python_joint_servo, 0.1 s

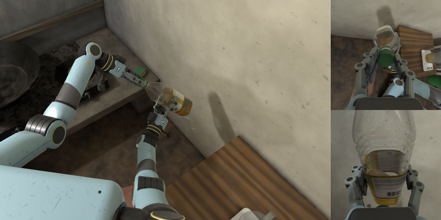R joints 36 -13 32 -153 -49 105, 715 -162 195, 93 -29 22, -36 -70 62, 76. L joints 62 -13 48 -145 86 152, 688 -45 314, 14 -70 -70, -69 -58 44, 35. Torso joints 295. Camera -48 -262 1146, 59 9 -80, 15 -99 -1
right.servo_j([0.634, -0.233, 0.561, -2.676, -0.863, 1.835])
right.gripper.move(0.076)
left.servo_j([1.089, -0.220, 0.841, -2.536, 1.503, 2.650])
left.gripper.move(0.035)
torso.move(0.295)

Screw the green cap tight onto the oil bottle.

right.servo_j([0.634, -0.233, 0.561, -2.679, -0.865, 1.835])
right.gripper.move(0.066)
left.servo_j([1.088, -0.220, 0.844, -2.536, 1.505, 2.651])
left.gripper.move(0.026)
